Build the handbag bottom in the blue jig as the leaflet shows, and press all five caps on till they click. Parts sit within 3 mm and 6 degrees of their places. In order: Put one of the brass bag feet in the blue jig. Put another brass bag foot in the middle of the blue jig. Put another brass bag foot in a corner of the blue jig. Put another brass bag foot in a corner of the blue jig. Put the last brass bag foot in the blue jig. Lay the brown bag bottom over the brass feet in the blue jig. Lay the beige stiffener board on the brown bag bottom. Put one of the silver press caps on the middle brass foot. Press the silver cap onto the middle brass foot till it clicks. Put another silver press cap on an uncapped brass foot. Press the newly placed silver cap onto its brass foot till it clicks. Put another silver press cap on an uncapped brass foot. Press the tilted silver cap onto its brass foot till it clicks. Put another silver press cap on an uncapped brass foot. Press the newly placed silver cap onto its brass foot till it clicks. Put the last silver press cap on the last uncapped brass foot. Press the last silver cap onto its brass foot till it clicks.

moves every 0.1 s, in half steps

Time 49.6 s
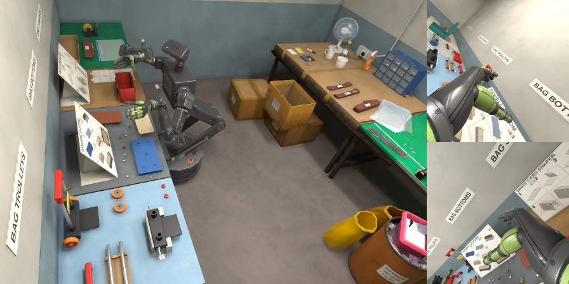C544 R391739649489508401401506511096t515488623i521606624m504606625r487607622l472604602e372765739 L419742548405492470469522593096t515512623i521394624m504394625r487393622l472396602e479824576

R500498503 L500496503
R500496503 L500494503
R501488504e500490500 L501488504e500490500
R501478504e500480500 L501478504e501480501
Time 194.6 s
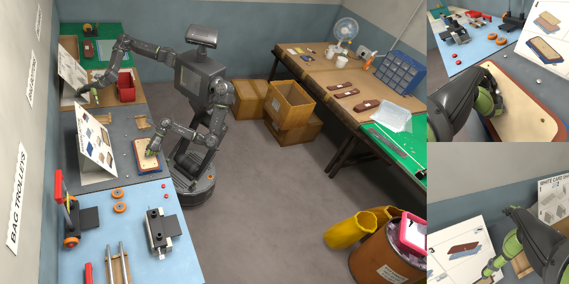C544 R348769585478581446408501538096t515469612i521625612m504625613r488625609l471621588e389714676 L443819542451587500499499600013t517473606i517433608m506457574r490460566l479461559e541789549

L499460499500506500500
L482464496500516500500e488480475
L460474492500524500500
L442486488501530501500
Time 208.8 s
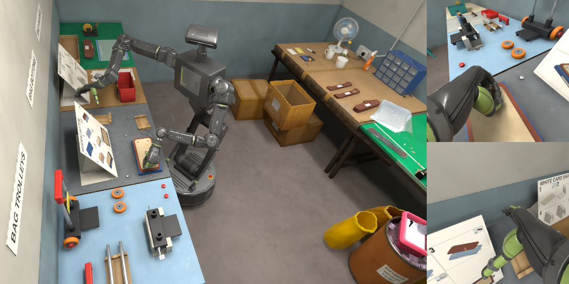C544 R348769585478581446408501538096t515469612i521625612m504625613r488625609l471621588e389714676 L444819515452587492481498598000t518460605i519450607m507456563r490459557l478458551e540784543

L503498500r500499499
L503496500t500497498i501502498m500500502r500499501l500501501
L503494500t499505500i499492500m500503504r500500502l501502503
Lt499511501i498485501m500502508r500501506l501502507
Lt499512502i498485501m500500509l500501505
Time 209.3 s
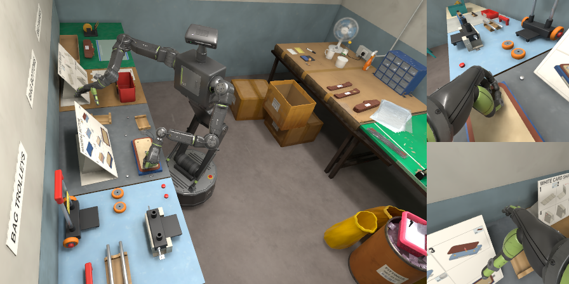C544 R348769585478581446408501538096t515469612i521625612m504625613r488625609l471621588e389714676 L444819515452587492481498598000t518464605i519443607m507458567r490459559l479460554e540784543

Lm500499506l500501503
Lt500503500i499497500m499499504r500500502l500500502
L501500501r500500502
L500504503r500500502
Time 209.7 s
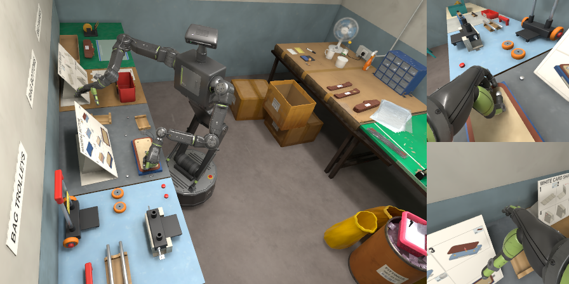C544 R348769585478581446408501538096t515469612i521625612m504625613r488625609l471621588e389714676 L444819515452587492481498598011t517472607i517434608m506457574r490459563l478461558e540784543

L501508504r500500502l500500501
L501508504r500500502
L501506504l501500501
L503502503
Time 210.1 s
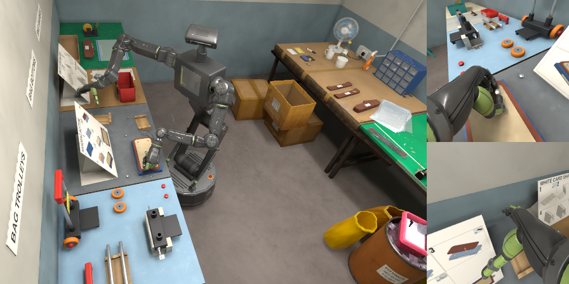C544 R348769585478581446408501538096t515469612i521625612m504625613r488625609l471621588e389714676 L443820516452587492481498598011t517472606i517434608m506457574r490459566l478461559e539785544

hold
L503498500
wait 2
Lt500495500i501505500
hold
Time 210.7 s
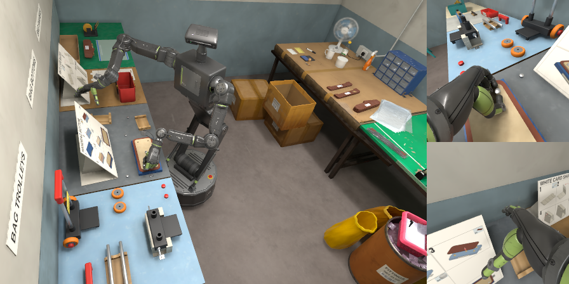C544 R348769585478581446408501538096t515469612i521625612m504625613r488625609l471621588e389714676 L443821516452587492481498598008t517470606i518436608m506457574r490459566l479461559e539785544

Li501505500
Li500505500
Lt500499500i500505500
Lt500499500i499500500
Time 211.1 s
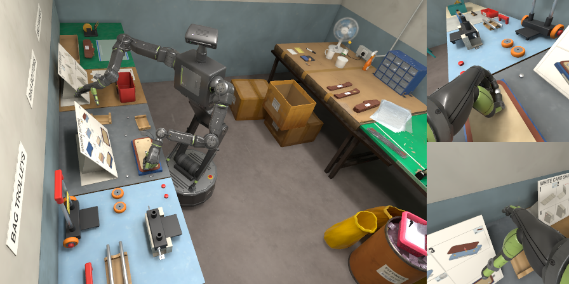C544 R348769585478581446408501538096t515469612i521625612m504625613r488625609l471621588e389714676 L443821516452587492481498598003t517467607i518440608m506457574r490459566l479461559e539785544

Lt500501499i500501499m500499499
Lt501498498i501504497m500500498r500500498l500500498
Lt500496497i501507496m501500497r500500497
Li501506497m500500497l500500497
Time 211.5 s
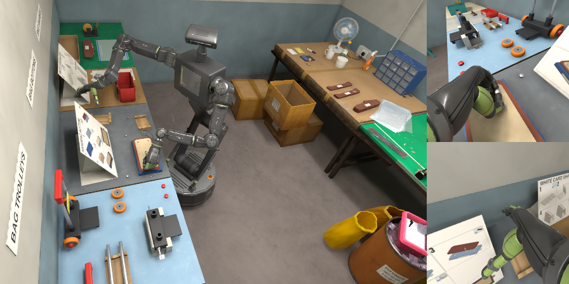C544 R348769585478581446408501538096t515469612i521625612m504625613r488625609l471621588e389714676 L443821516452587492481498598003t518467605i518441607m506457572r490459564l479461558e539785544

Lt500495498i501506498m500500497r500500497
Lm500500497r500500497l501499498
Lm500500497l501499498
Lm500500497r500500497l501499498
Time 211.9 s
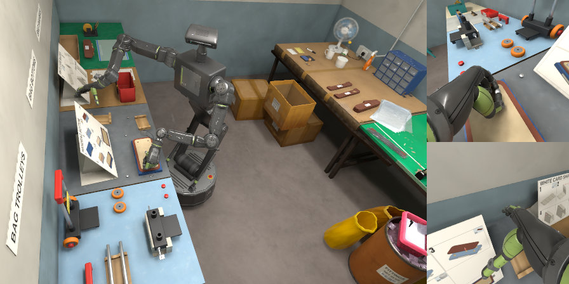C544 R348769585478581446408501538096t515469612i521625612m504625613r488625609l471621588e389714676 L443821516452587492481498598002t518466606i518441608m506457568r490459561l479460555e539785544

hold
Lm500500497r500499497l500500498
L503498500
L503494500m500500497r500499497l500500498
L503492500
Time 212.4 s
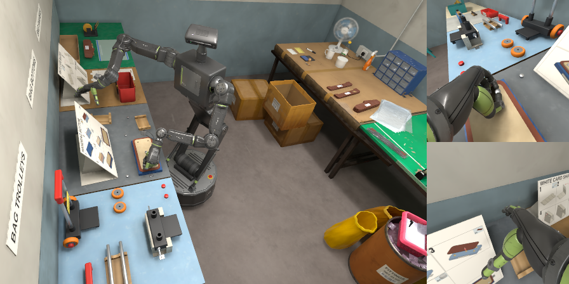C544 R348769585478581446408501538096t515469612i521625612m504625613r488625609l471621588e389714676 L443820516452587492481498598002t518466606i518441608m506457564r490458557l479459552e539785544

L501490501
L503490500m500499499r499499499l500499499
hold
L503496500
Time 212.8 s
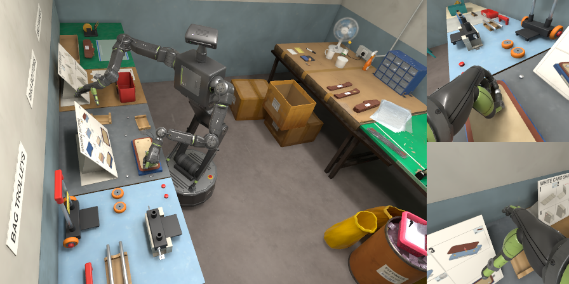C544 R348769585478581446408501538096t515469612i521625612m504625613r488625609l471621588e389714676 L443819516452587492481498598003t518466606i518441608m506456563r490458556l478458551e539785544

hold
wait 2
L503502500
L503504500
L503504500
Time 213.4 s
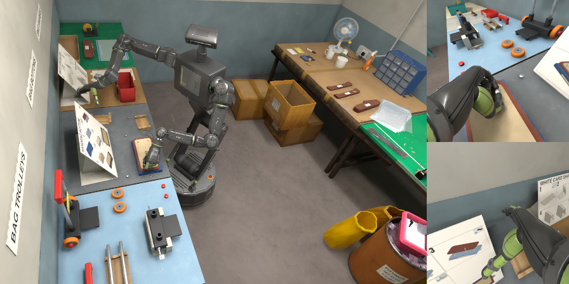C544 R348769585478581446408501538096t515469612i521625612m504625613r488625609l471621588e389714676 L443820516452587492481498598003t518466606i518441608m506456563r490458556l478458551e539785544

L501502501
hold
hold
hold
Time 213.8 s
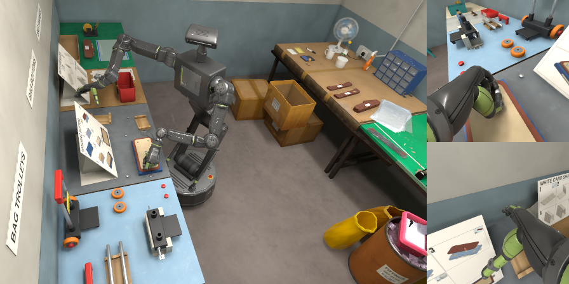C544 R348769585478581446408501538096t515469612i521625612m504625613r488625609l471621588e389714676 L443820516452587492481498598003t518466606i518441608m506456563r490458556l478458551e539785544

hold
hold
L503502503
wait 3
Lt500497499i501505498
L501500501t500499499i500502499
Lt500501500i500499500
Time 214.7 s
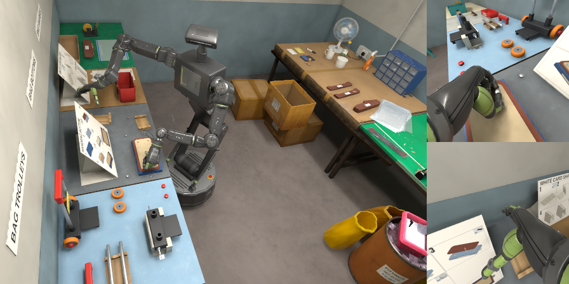C544 R348769585478581446408501538096t515469612i521625612m504625613r488625609l471621588e389714676 L443821516452587492481498598003t518466606i518441608m506456563r490458556l478458551e539785544

Lt500504500i500497500
Lt500506501i500495500
Lt500508502i499492500m500501505r500500503l500501501
Lt500504501m500500506r500501504l501502505
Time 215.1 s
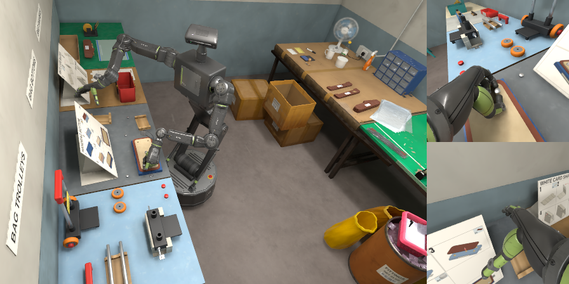C544 R348769585478581446408501538096t515469612i521625612m504625613r488625609l471621588e389714676 L443821516452587492481498598011t518472607i518436608m506456564r490458556l478459551e539785544

Lt500501500i499497500m500500506r500502507l500501504
Lm500500506r500500504l500501503
Lm500500505r500500504l500500502
Lm500500504r500500502
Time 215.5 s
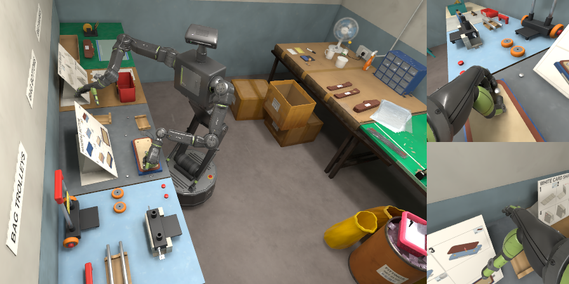C544 R348769585478581446408501538096t515469612i521625612m504625613r488625609l471621588e389714676 L443821516452587492481498598013t518473607i517433608m506456572r490459563l478460556e539785544

L503496500r500500502l501500502
L504494499r500500502
L507480501l500500502
L507466498r500501501
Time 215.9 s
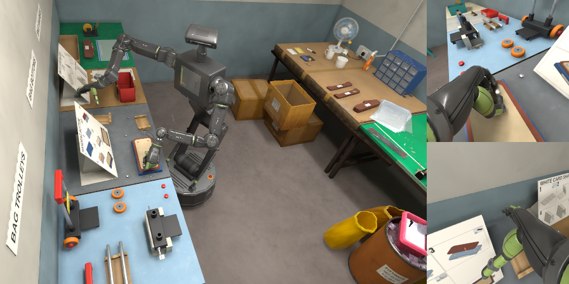C544 R348769585478581446408501538096t515469612i521625612m504625613r488625609l471621588e389714676 L444819516452587492481498598013t518473607i517433608m506456574r490459565l479460558e540785544

L495460485500506500500r500501501
L478464468500514500500e487474473
L459482453500518500500e474470472
L447502446500518500500l501501501e461472480
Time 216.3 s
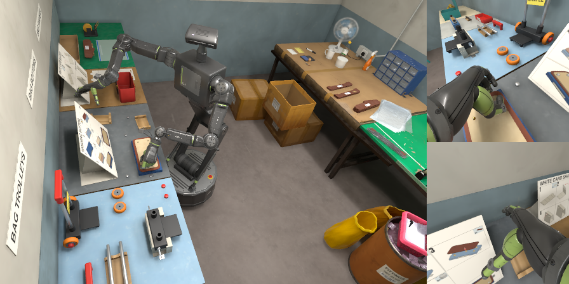C544 R348769585478581446408501538096t515469612i521625612m504625613r488625609l471621588e389714676 L439813510451587496489499599013t518473607i517433608m506456574r490460566l478460559e537780539

L450518454500516500500
L461528468500514500500
L476530485
L489526495
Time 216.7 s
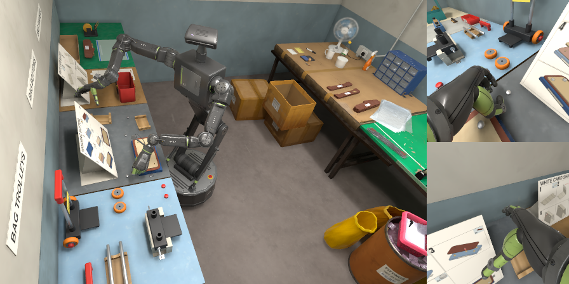C544 R348769585478581446408501538096t515469612i521625612m504625613r488625609l471621588e389714676 L429819503452588501499498600013t518473607i517433608m506456574r490460566l479461560e530777539

L497516500
hold
hold
hold
hold
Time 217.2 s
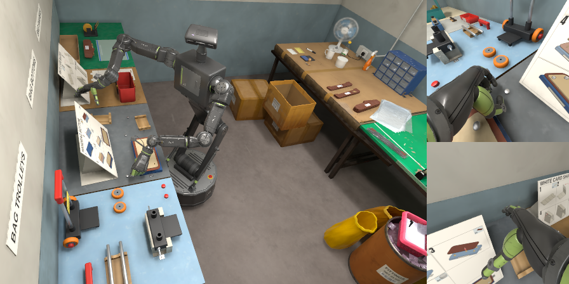C544 R348769585478581446408501538096t515469612i521625612m504625613r488625609l471621588e389714676 L428821502452587501499499600013t518473607i517433608m506456574r490460566l479461560e529778539

L491510497
L480524495
L476530493
L477530495
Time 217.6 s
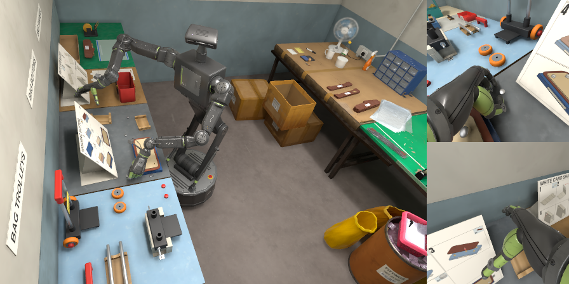C544 R348769585478581446408501538096t515469612i521625612m504625613r488625609l471621588e389714676 L424827501452588501499498600013t518473607i517433608m506456574r490460566l479461560e524778541

L484526496
L490522499
hold
L501502501500500503500
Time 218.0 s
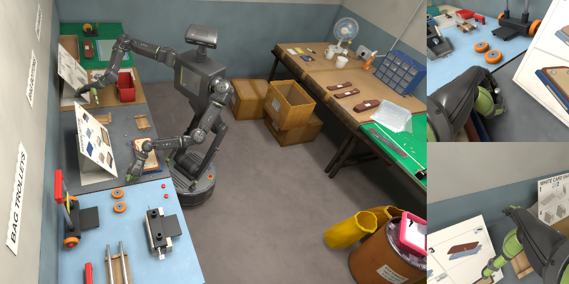C544 R348769585478581446408501538096t515469612i521625612m504625613r488625609l471621588e389714676 L421830501451587501499498600013t518473607i517433608m506456574r490460566l479461560e520778544

hold
hold
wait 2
Lt500495500i501505500
hold
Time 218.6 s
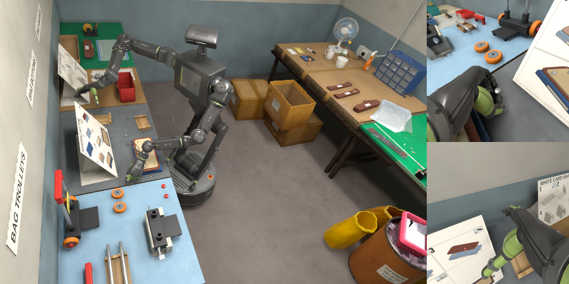C544 R348769585478581446408501538096t515469612i521625612m504625613r488625609l471621588e389714676 L421831501451587501499498600010t518471607i518435608m506456574r490460566l479461560e520778544

Li501505500
Li500505500
Li500505500
Lt500499500i500505500
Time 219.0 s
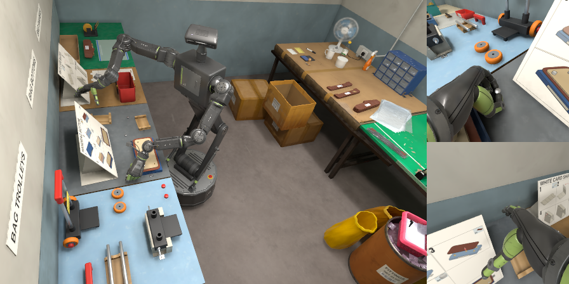C544 R348769585478581446408501538096t515469612i521625612m504625613r488625609l471621588e389714676 L421831501451587501499498600005t518468607i518440608m506456574r490460566l479461560e520778544

Lt500501500i500501500
Lt500498498i500502498r500500499l500500499
Lt500495497i501505497m500500497r500500497l500500497
Lt501494497l501500497
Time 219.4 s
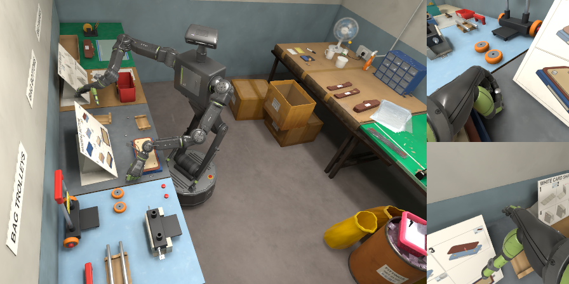C544 R348769585478581446408501538096t515469612i521625612m504625613r488625609l471621588e389714676 L421831501451587501499498600003t518467606i518441607m506456572r490460564l479461558e520778544

Lt500498499i500503499m500500497r500500497
Lt500499500i500502499m500500497r500500497l501499497
Lm500500497
Lm500500497r500500497
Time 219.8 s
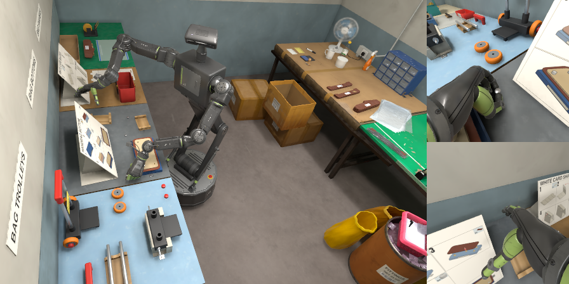C544 R348769585478581446408501538096t515469612i521625612m504625613r488625609l471621588e389714676 L421831501451587501499498600003t518467606i518441608m506456569r490460561l479460555e520778544

Lt500500499m500500497l500499498
hold
Lt500498499i501505499m500500498r500499498
L503496500
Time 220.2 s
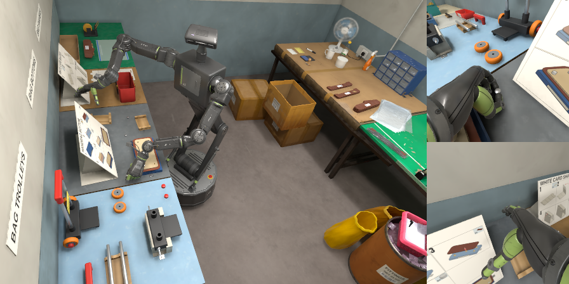C544 R348769585478581446408501538096t515469612i521625612m504625613r488625609l471621588e389714676 L421831501451587501499498600003t518467606i518441608m506456566r490460559l479459553e520778544

hold
L501496499
Lt500497499r500498499
hold
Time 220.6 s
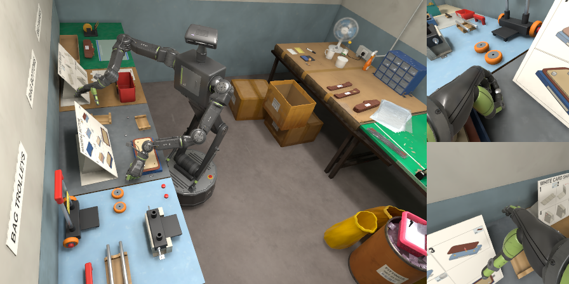C544 R348769585478581446408501538096t515469612i521625612m504625613r488625609l471621588e389714676 L421830501451587501499498600003t518467606i519442609m506456565r490458558l479459553e520778544

hold
L504476501
L506454503e507488484
L516438507500496500500e517490480
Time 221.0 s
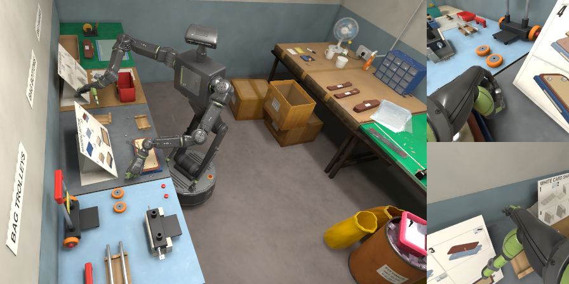C544 R348769585478581446408501538096t515469612i521625612m504625613r488625609l471621588e389714676 L422824501451587500498499600003t518467607i519442609m506456565r490458558l479459553e521777542

L531434516500492500500e529500484
L557450533500488500500i501504497e551514491
L579468545500488500500t500496498i501505497m500499499l500499499
L590478551500488500500i501506496m500499498r499500499
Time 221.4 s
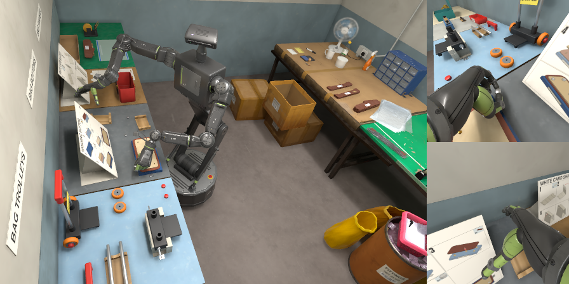C544 R348769585478581446408501538096t515469612i521625612m504625613r488625609l471621588e389714676 L435815508451587496490499599003t518467606i519442608m506456565r490458558l479459552e532779540

L591480549500488500500t501494497i501507496r499499498
L591482549500488500500l500500499e568516504
L589486549500488500500t500493497i501508496m500500499e567512506
L579496545500488500500t500493497e558514512
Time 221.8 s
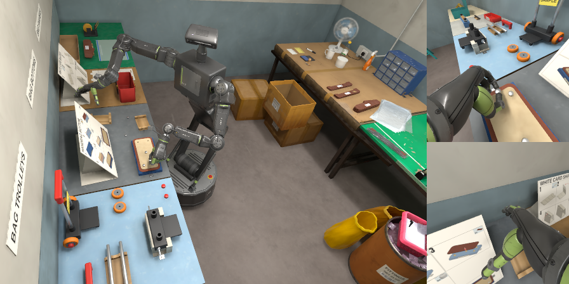C544 R348769585478581446408501538096t515469612i521625612m504625613r488625609l471621588e389714676 L455811518451587491480499598003t518467606i518442608m506455563r490457556l478458551e548783541

L567510540501490499500
L543524525501494499500
L519530510t500494497i501507496
L504522501t500495498
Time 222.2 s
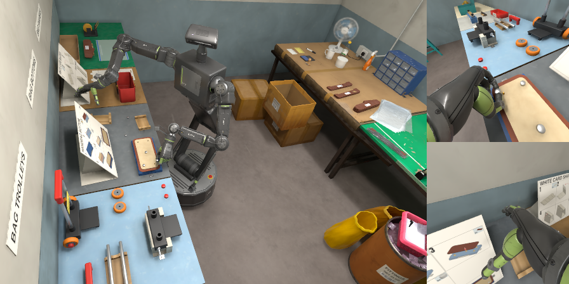C544 R348769585478581446408501538096t515469612i521625612m504625613r488625609l471621588e389714676 L462816522452587490477499597003t518467606i518442608m506455563r490457556l478458551e555786544

Lt500498499i501504498
Lm500500501r500500501
Lr500501501l501500501
Lm500500502
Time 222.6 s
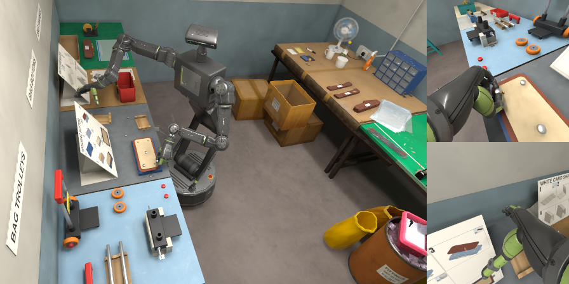C544 R348769585478581446408501538096t515469612i521625612m504625613r488625609l471621588e389714676 L462817522452587490477499597003t518467606i519442608m506455564r490458557l479459552e555786544

hold
L503498500
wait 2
L494500497
L486504497500500503500
L486506497
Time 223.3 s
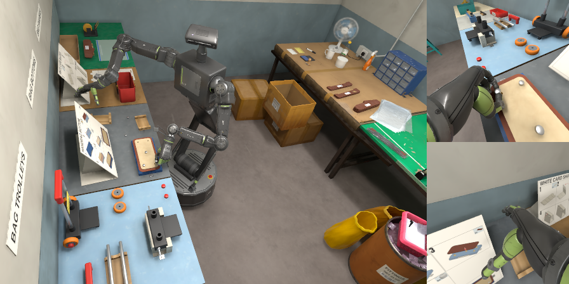C544 R348769585478581446408501538096t515469612i521625612m504625613r488625609l471621588e389714676 L460817522451587490477498597003t518467607i519442608m506455565r490458557l479459552e554787545

L491508497
hold
hold
hold
hold
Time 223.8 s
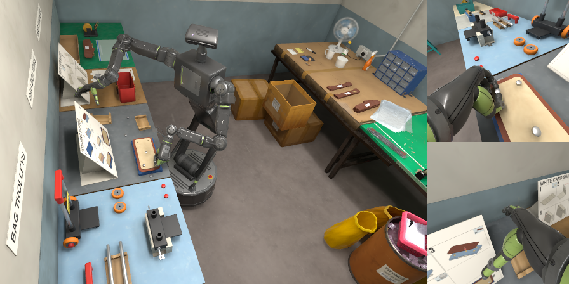C544 R348769585478581446408501538096t515469612i521625612m504625613r488625609l471621588e389714676 L459818521451587490477498597003t518467607i519442608m506455565r490458557l479459552e553787545

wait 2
L503500503
L503502503
L503504500
L503506500
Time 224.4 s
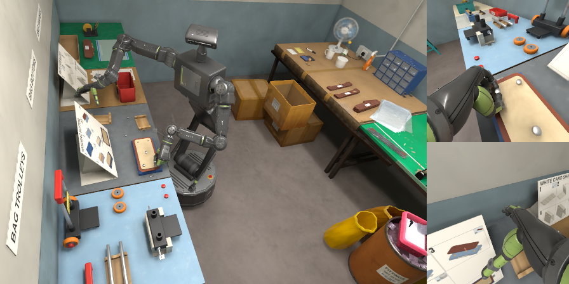C544 R348769585478581446408501538096t515469612i521625612m504625613r488625609l471621588e389714676 L459819522451587490477498597003t518467607i519442608m506455565r490458557l479459552e553787545

L503506500
hold
Li501505497r500500501
Lt500497499r500499500
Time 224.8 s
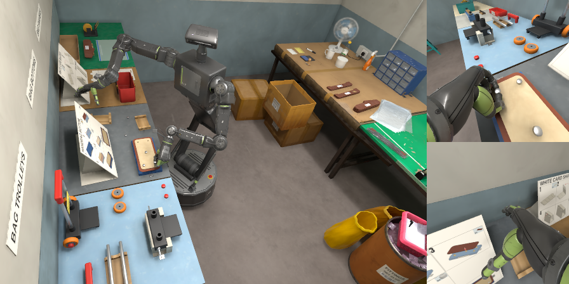C544 R348769585478581446408501538096t515469612i521625612m504625613r488625609l471621588e389714676 L459820522451586490477498597003t518467606i519442608m506455565r490458557l479459552e553787546

Lt500496498i501506496m500500499r500499499l500500499
Lt500495498i501507496m500500498
Lt500494498i501508496
Lt500493497r500500499
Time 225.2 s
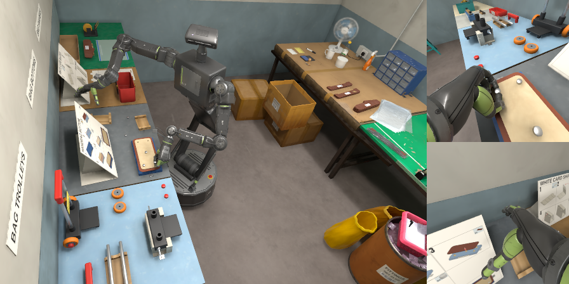C544 R348769585478581446408501538096t515469612i521625612m504625613r488625609l471621588e389714676 L459820522451587490477498597003t518467606i518442608m506455563r490457557l478459551e553787546

hold
Lt500495498i501506497
Lt500498499i500502499
Lt500501500i500499500
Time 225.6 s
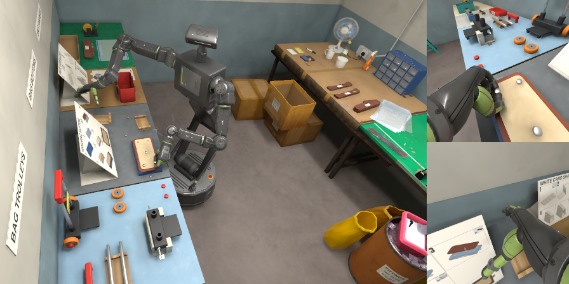C544 R348769585478581446408501538096t515469612i521625612m504625613r488625609l471621588e389714676 L459820522451587490477498597003t518467606i518442608m506455563r490457556l478459551e553787546

Lt500504500i500497500
Lt500506502i500495500
hold
Lt499501500i499496500m500501503r500501502l500501501
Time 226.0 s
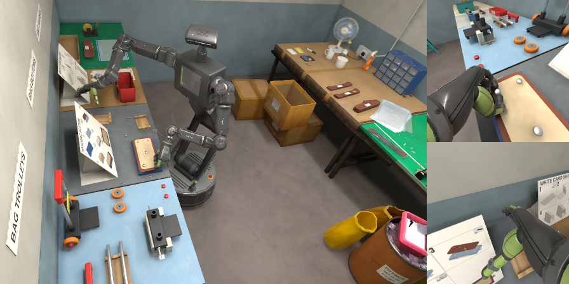C544 R348769585478581446408501538096t515469612i521625612m504625613r488625609l471621588e389714676 L459820522451587490477498597011t518472608i518437608m506455563r490457556l478459551e553787546

Lm500501507r500502506l500501503
Lm500502507r500501505l501503504
Lm500500507r500501503l501501505
Lm500500505r500502503
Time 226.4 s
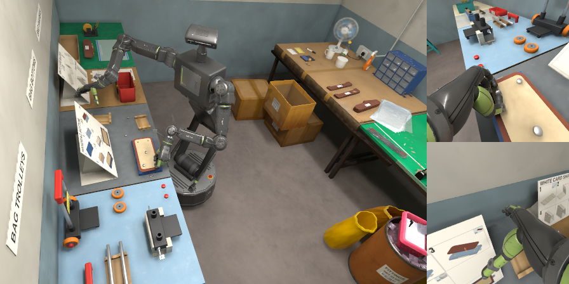C544 R348769585478581446408501538096t515469612i521625612m504625613r488625609l471621588e389714676 L459820522451587490477498597010t517471607i517435608m506457570r490459561l479461555e553787546

Lr500502503l500500503
Lr500501503
L503494500l500500502
L503492500r500499502
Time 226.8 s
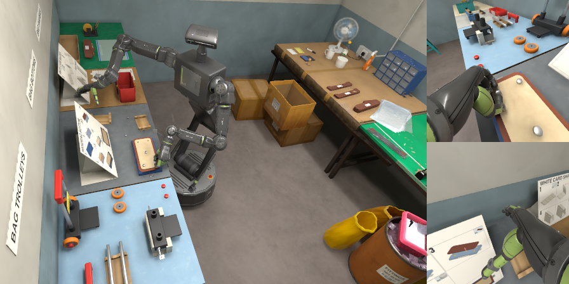C544 R348769585478581446408501538096t515469612i521625612m504625613r488625609l471621588e389714676 L459820522451587490477498597011t517471607i517435608m506457574r490461564l478461558e553787546

L503490500
L503488500m500500501
hold
L501494501
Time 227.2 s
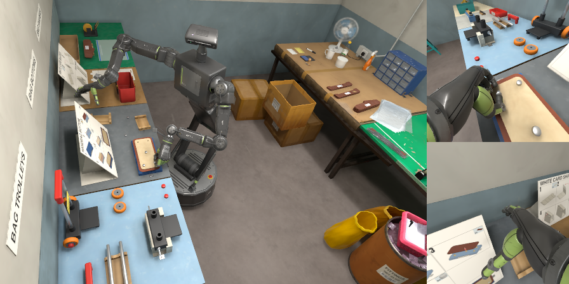C544 R348769585478581446408501538096t515469612i521625612m504625613r488625609l471621588e389714676 L459818522451587490477498597010t517471607i517435608m506457574r490460566l478461559e553787545

hold
hold
hold
L503498497t500495500i500505500
hold
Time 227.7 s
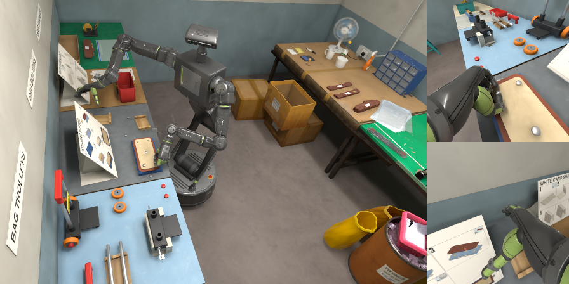C544 R348769585478581446408501538096t515469612i521625612m504625613r488625609l471621588e389714676 L459818521451587490477498597007t517469607i518437608m507457574r490460566l478461559e553787545

L501496496i501505500
L501496496t500498500i501505500
Li501505500e501494493
Lt500503500i500505500
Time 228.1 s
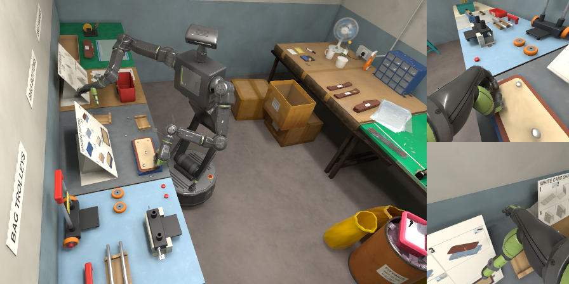C544 R348769585478581446408501538096t515469612i521625612m504625613r488625609l471621588e389714676 L458817521451587490477498597001t517466607i519443608m507457574r490460566l478461559e553786544

Lt500504500i500505500
Li500505500
L503502500t500498499i500501499
L503504500t501494498i501502498m500500498r500500499l501500499
